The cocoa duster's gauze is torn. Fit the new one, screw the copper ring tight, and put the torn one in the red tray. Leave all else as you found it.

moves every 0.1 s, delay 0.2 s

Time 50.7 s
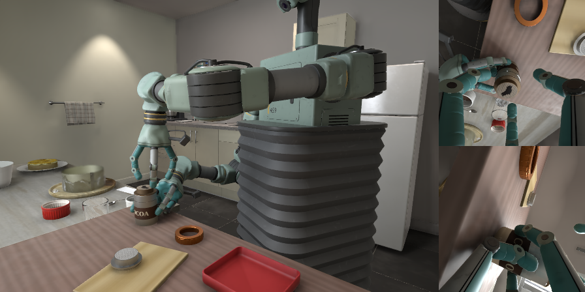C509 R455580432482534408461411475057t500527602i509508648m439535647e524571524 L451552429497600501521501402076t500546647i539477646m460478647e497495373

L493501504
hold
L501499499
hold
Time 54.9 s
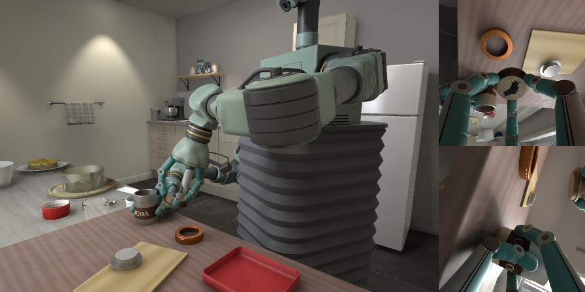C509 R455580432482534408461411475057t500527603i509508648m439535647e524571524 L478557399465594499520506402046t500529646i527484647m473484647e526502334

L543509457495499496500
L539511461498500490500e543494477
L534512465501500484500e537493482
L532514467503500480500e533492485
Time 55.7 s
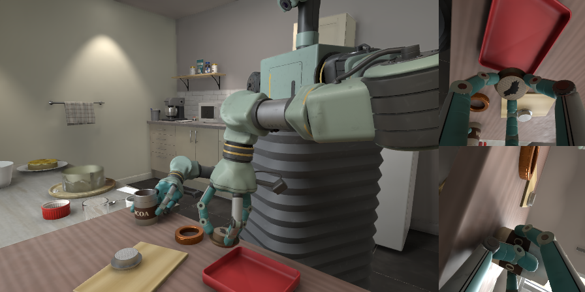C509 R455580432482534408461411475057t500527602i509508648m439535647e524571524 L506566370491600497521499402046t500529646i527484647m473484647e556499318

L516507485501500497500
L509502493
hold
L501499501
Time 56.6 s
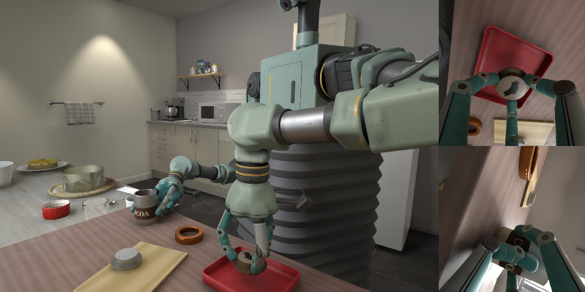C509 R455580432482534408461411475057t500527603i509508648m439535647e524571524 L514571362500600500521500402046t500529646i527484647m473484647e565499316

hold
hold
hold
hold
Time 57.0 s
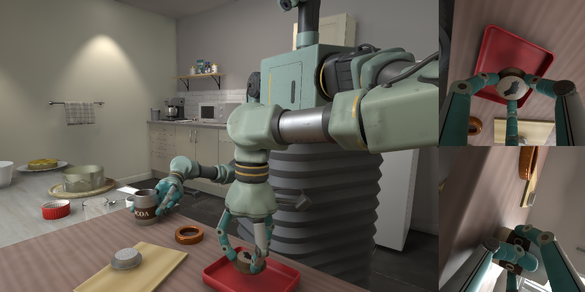C509 R455580432482534408461411475057t500527603i509508648m439535647e524571524 L514571362500600500521500402046t500529646i527484647m473484647e564499316

L501504503
L501510506
L501517506
L500519504
L501517502
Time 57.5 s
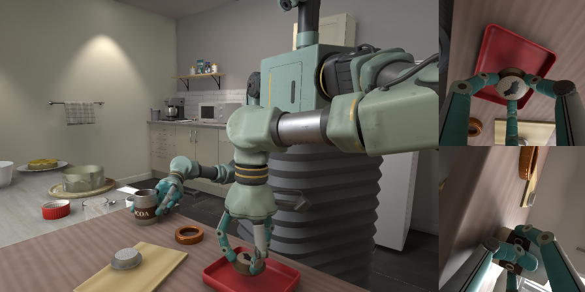C509 R455580432482534408461411475057t500527603i509508648m439535647e524571524 L514573364500600500521500402046t500529646i527484647m473484647e564501316

L501512502
L501506501
hold
hold
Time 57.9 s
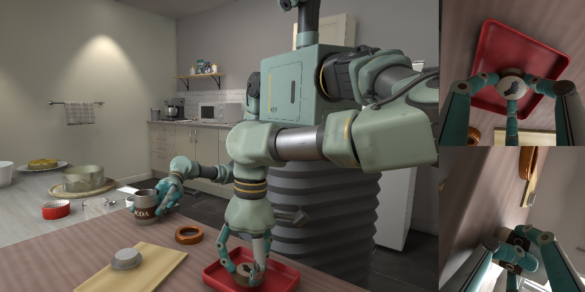C509 R455580432482534408461411475057t500527602i509508648m439535647e524571524 L514579364500600500521500402046t500529646i527484647m473485647e563504317

hold
L500499501
hold
hold
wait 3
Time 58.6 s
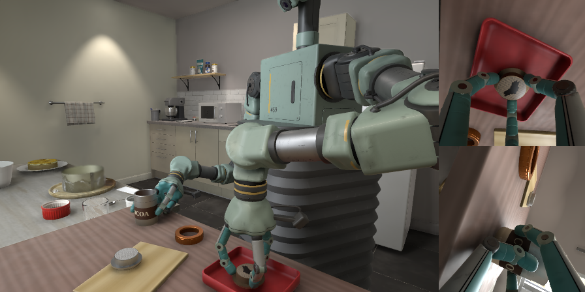C509 R455580432482534408461411475057t500527602i509508648m439535647e524571524 L514579364500600500521500402046t500529646i528484647m473484647e563504317

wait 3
Lt500491497i485509494m515508494
L501500501t500499499i493504497m506503497
Lt500507500i503498499m497498499
Lt500509501i505496500m494496500
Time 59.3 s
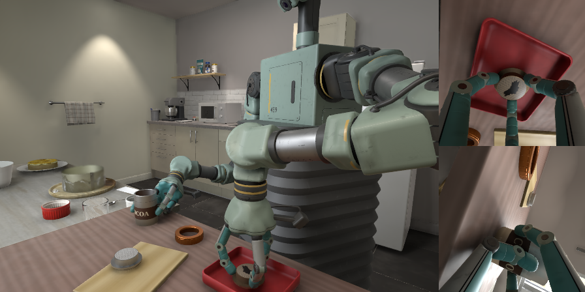C509 R455580432482534408461411475057t500527602i509508648m439535647e524571524 L514579364500600500521500402046t500529646i528485647m473484647e563504317

Lt500509501i507495500m493496501
Lt500505501i505497501m495497501
Lt500501500i502499500m498499500
hold
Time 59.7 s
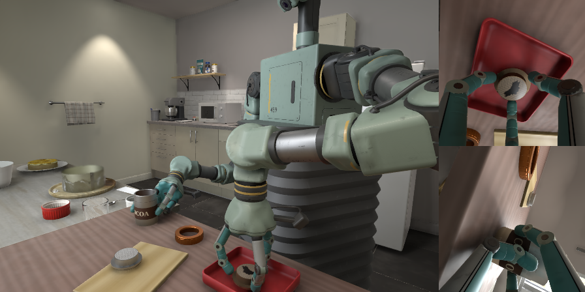C509 R455580432482534408461411475057t500527603i509508648m439535647e524571524 L514580364500600500521500402061t500539647i533481647m467481647e563504317

hold
hold
L501495500
L501490500
L494482502499500502500
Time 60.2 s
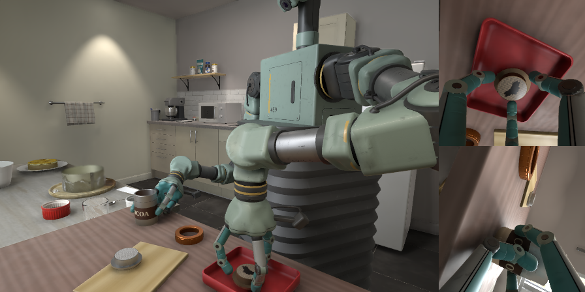C509 R455580432482534408461411475057t500527603i509508648m439535647e524571524 L514580364500600500521500402061t500539647i533481647m466481646e563504317

L483476504498500503500
L467476508496500508500
L453482510495500513500
L443489512495500513500
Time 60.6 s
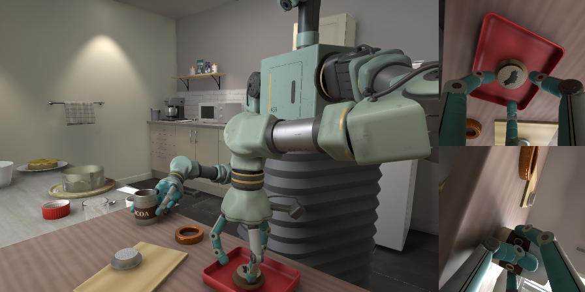C509 R455580432482534408461411475057t500527602i509508648m439535647e524571524 L506572365494600497521498402061t500539647i533481647m466481646e559502317

L438492512498500509500
L436493512
L437495512e451498523
L437497512502500498500
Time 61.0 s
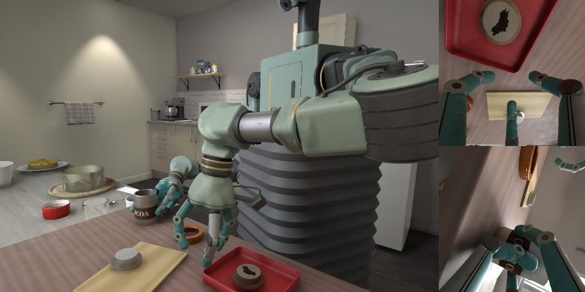C509 R455580432482534408461411475057t500527603i509508648m439535647e524571524 L483569369484599495521498402061t500539647i533481647m466481646e545503323

L436500511503500493500
L439503510504500489500
L445504510504500488500
L457503508503500491500
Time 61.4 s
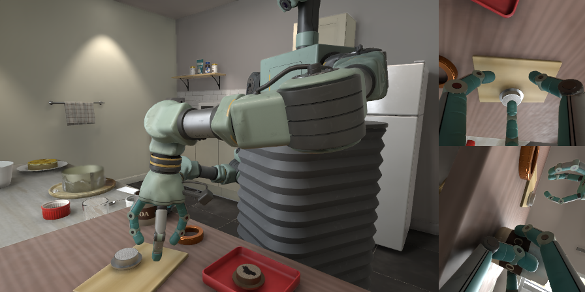C509 R455580432482534408461411475057t500527602i509508648m439535647e524571524 L463570373492600498521500402061t500539647i533481647m466481646e525502335

L471501505
L485500502500500499500
hold
hold
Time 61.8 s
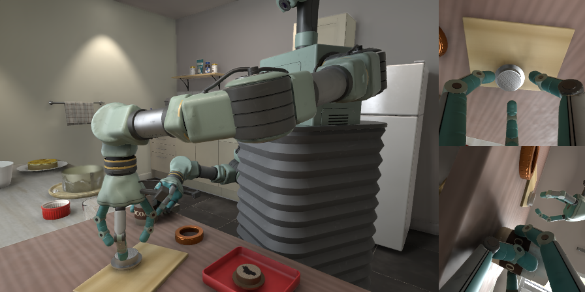C509 R455580432482534408461411475057t500527603i509508648m439535647e524571524 L450571375500600500521500402061t500539647i533481647m466481646e514501346

L501499500
hold
hold
hold
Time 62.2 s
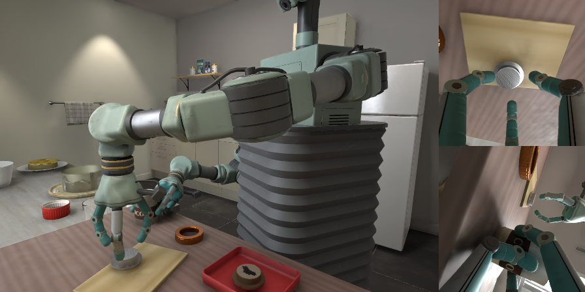C509 R455580432482534408461411475057t500527603i509508648m439535647e524571524 L450571375500600500521500402061t500539647i533481647m466481646e514501346

hold
hold
L502499499
hold
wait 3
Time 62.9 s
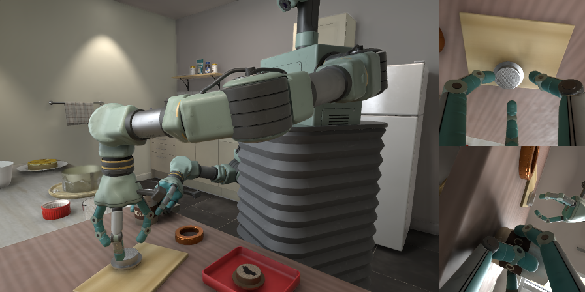C509 R455580432482534408461411475057t500527603i509508648m439535647e524571524 L450571375500600500521500402061t500539647i533481647m466481646e514501346

L502502503t500499500i499501500m501500500
L503505505t500495499i494503499m506503499
L503511505t500498500i498501500m502501500
L502514504t500495499i494504499m506504499
L502514502t500501500i501499500m499500500
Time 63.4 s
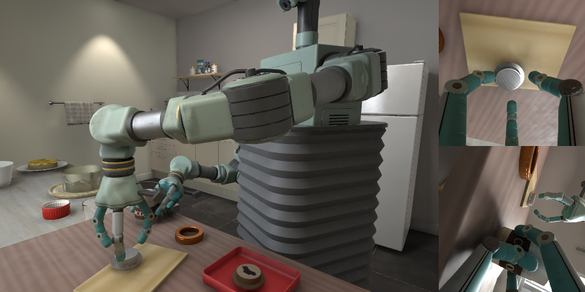C509 R455580432482534408461411475057t500527602i509508648m439535647e524571524 L451573376500600500521500402054t500536646i530482646m470482646e514503346

L501510501
hold
L501501500
Lm499499501
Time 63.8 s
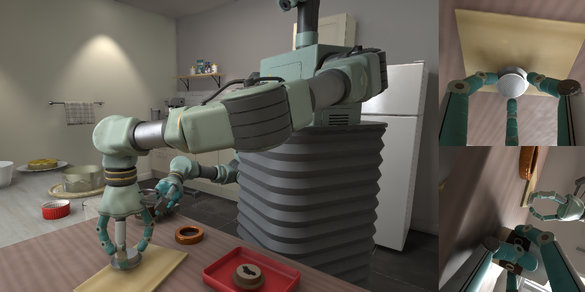C509 R455580432482534408461411475057t500527603i509508648m439535647e524571524 L451578377500600500521500402055t500536646i530482646m470483646e514506347

hold
hold
Lt500492500i494504500m507504500
Lt500499500i499501500m503501499
Lt500495499i493505499m508505498
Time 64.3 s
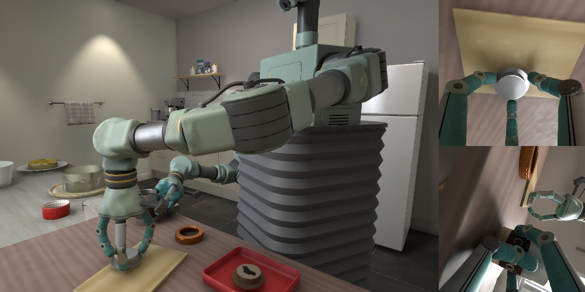C509 R455580432482534408461411475057t500526603i509508648m439535647e524571524 L451578377500600500521500402051t500533646i529483646m471483647e514506347

Lt500496500i497502500m504503500
Lt500496501m503502501
Lt500499500m501501500
Lt500495498i492505497m508505497
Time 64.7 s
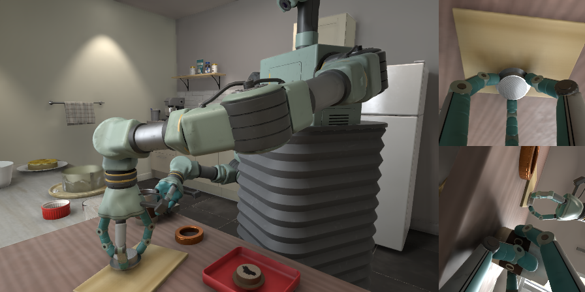C509 R455580432482534408461411475057t500527603i509508648m439535647e524571524 L451578377500600500521500402045t500531647i526485646m474485647e514506347

Lt500490495i486508494m514508493
L501496500t500488496i485508494m516509493
L501491501m515509494
L501483506499500502500m514509494
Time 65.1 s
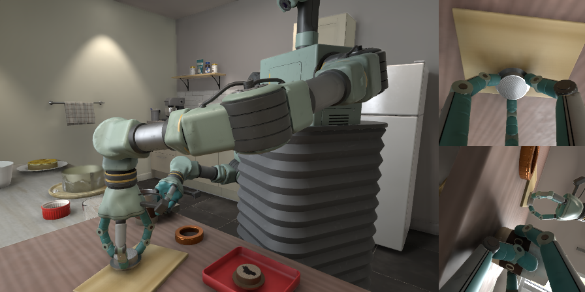C509 R455580432482534408461411475057t500527603i509508648m439535647e524571524 L451578377500600500521500402042t500530646i525486645m476486646e514506347

L501477515498500507500t500489496
L501475524498500513500
L500476530498500518500
L500478535499500518500
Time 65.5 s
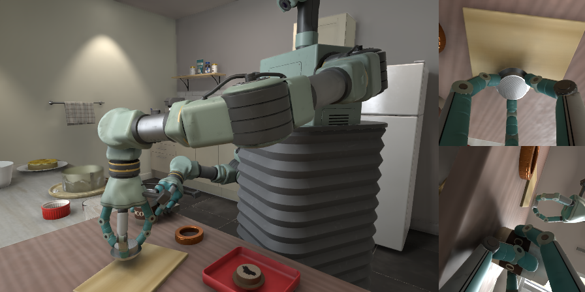C509 R455580432482534408461411475057t500527602i509508648m439535647e524571524 L451571381492600498521500402042t500530646i524486645m476486646e515503345

L499477540500500515500
L498474546501500510500
L497471551503500505500
L496471554503501501500
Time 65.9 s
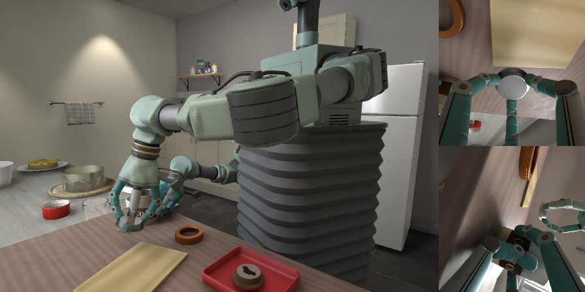C509 R455580432482534408461411475057t500527603i509508648m439535647e524571524 L450563394473596498521503402042t500530646i524486645m476486646e514502346

L496475553503501496500
L495481549502501491500
L496488543501500485500
L496494539500500482500
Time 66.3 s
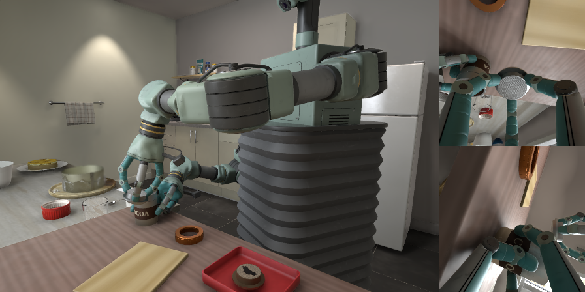C509 R455580432482534408461411475057t500527603i509508648m439535647e524571524 L448554416478598501520506402042t500530646i524486645m476486646e505498357

L497498538499500482500
L497501534499500487500
L499501526499500492500
L500501515
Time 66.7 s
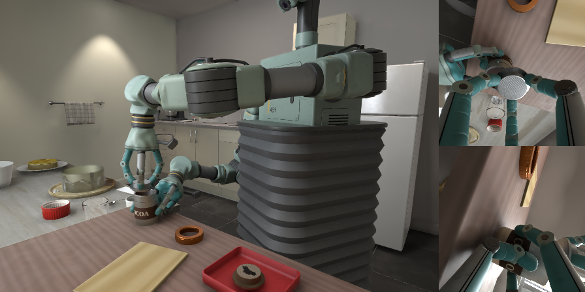C509 R455580432482534408461411475057t500527603i509508648m439535647e524571524 L447553428497600500521501402042t500530646i524486645m476486646e496493375

Li487507495m513510494
hold
hold
hold
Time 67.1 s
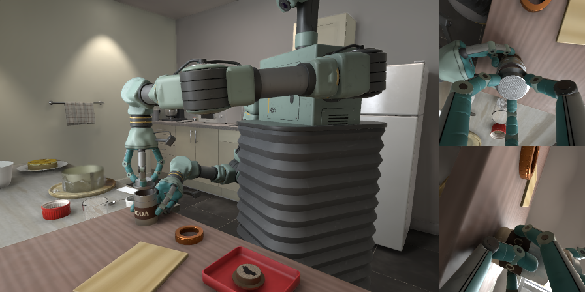C509 R455580432482534408461411475057t500526603i509508648m439535647e524571524 L446554432500600500521500402042t500530646i524486645m475486646e494493380

hold
L502504501
L503509502
L503512501
L502510500
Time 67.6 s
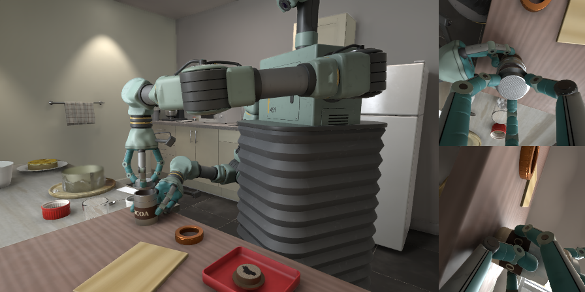C509 R455580432482534408461411475057t500527602i509508648m439535647e524571524 L447555432500600500521500402042t500530646i524486645m475486646e494494380

L501508499
L502507500
L502504500
hold
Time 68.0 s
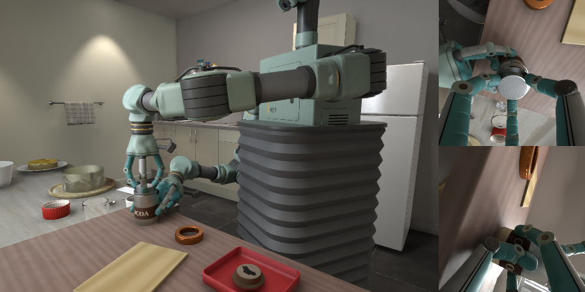C509 R455580432482534408461411475057t500527603i509508648m439535647e524571524 L447559432500600500521500402042t500530646i524486645m475486646e494497381

Lt500488496i488507496
hold
hold
Lt500491497i491506497m511507496
Lt500497499i497502499m504503499
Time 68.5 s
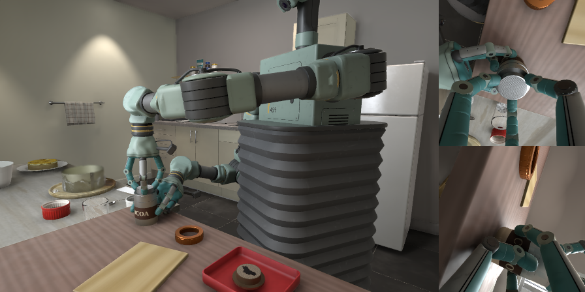C509 R455580432482534408461411475057t500526603i509508648m439535647e524571524 L447560432500600500521500402042t500530646i524486646m475486646e495497381

Lt500501500i501500500m499500500
Lt500502500i502499500m498499500
Lt500503500i503498500m497498500
Lt500504500i504497500m496498500
Lt500512501i513492501m487492501
Lt500518500i522487500m478487500
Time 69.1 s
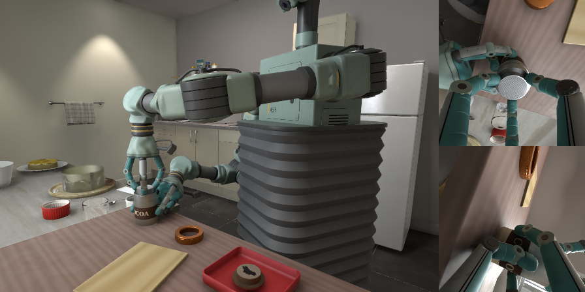C509 R455580432482534408461411475057t500527602i509508648m439535647e524571524 L447560432500600500521500402047t500534646i526485645m473485646e495497381

Lt500515500i520488500m484490500
Li510494500m491495500
Li502499500m498499500
hold
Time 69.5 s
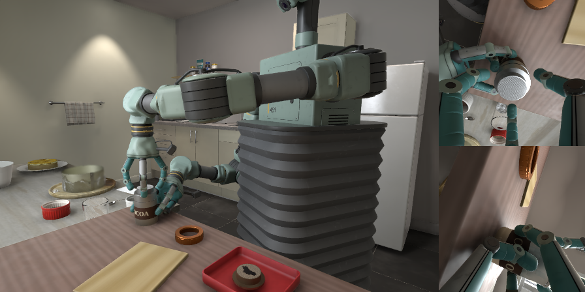C509 R455580432482534408461411475057t500527603i509508648m439535647e524571524 L447560432500600500521500402088t500551646i546473646m455474646e495497381

Li498501500
hold
L501497499
L501493499
L502487499
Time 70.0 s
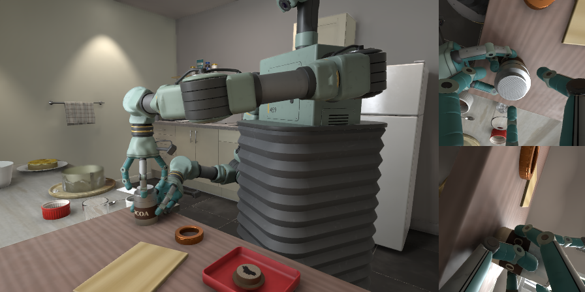C509 R455580432482534408461411475057t500526603i509508648m439535647e524571524 L447560432500600500521500402089t500552646i545474646m454474646e495497381

L506476497501500503500
L512468492501500506500
L523471484502500511500
L534481476503499515500
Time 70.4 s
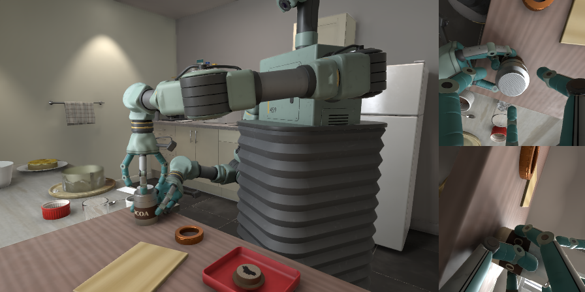C509 R455580432482534408461411475057t500527602i509508648m439535647e524571524 L447554432498600500521501402089t500552646i545474646m454474646e495493377

L543493470502499513500
L548501466501499508500
L547514467
L543527470499500500500
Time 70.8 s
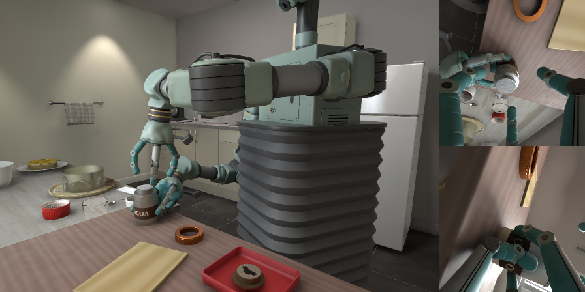C509 R455580432482534408461411475057t500527603i509508648m439535647e524571524 L461549421481598503521507403089t500552646i545474646m454474646e504494358

L535538475498499495500
L528543480498499489500
L522543484499499486500
L518541487499500486500
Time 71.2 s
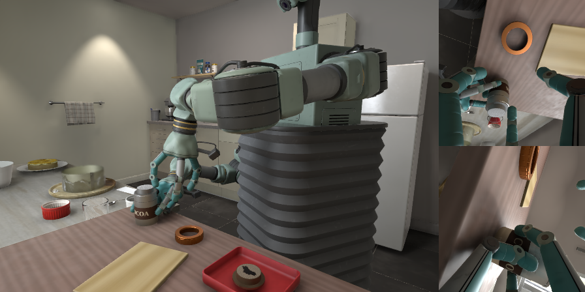C509 R455580432482534408461411475057t500527602i509508648m439535647e524571524 L474561411486599501523504403089t500552646i545474646m454474646e512502348

L514532490499500490500
L511521493
L507510496
L503504498500500500500
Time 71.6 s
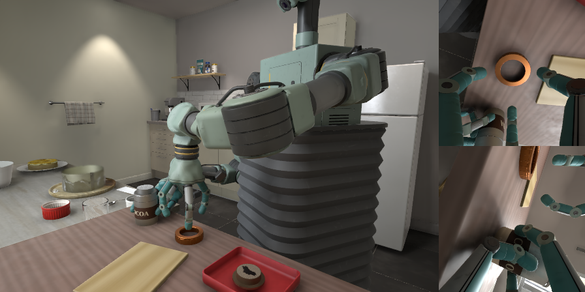C509 R455580432482534408461411475057t500527603i509508648m439535647e524571524 L480574407500600500523500403089t500552646i545474646m454474646e515509347

L501500500
hold
hold
L501506501t500497500i498502500m503501500
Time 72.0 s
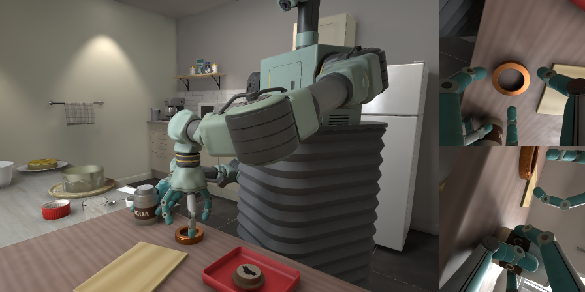C509 R455580432482534408461411475057t500527603i509508648m439535647e524571524 L481575407500600500523500403089t500552646i545474646m454474646e516510347

L500513501t500495500i495503500m505502500
L501518501t500495500
L501516500i495503500m505503500
L501510500500500500500i499501500m502501500
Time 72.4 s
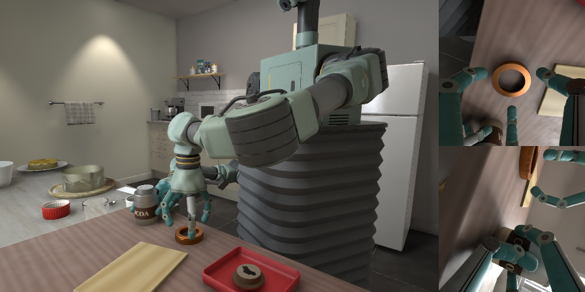C509 R455580432482534408461411475057t500527603i509508648m439535647e524571524 L481578407500600500523500403082t500549646i543475646m457475646e516512347

Lt500495500i494503500m506504500
Lt500499500i500500501m499500500
Lm499500500
Lt500502500
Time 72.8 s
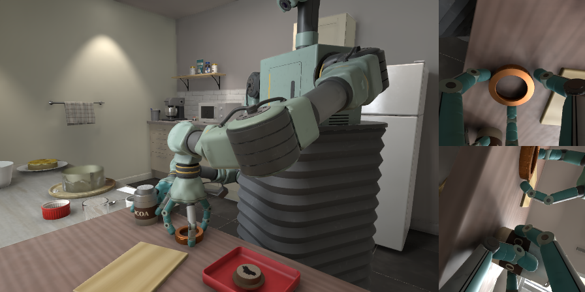C509 R455580432482534408461411475057t500527603i509508648m439535647e524571524 L481582407500600500523500403074t500545646i539478647m461478646e517514348

Lt500496500i496502500m504502500
hold
Lt500495500
Lt500500501i500500499m504502500
Lt500494499i491505498m508505499
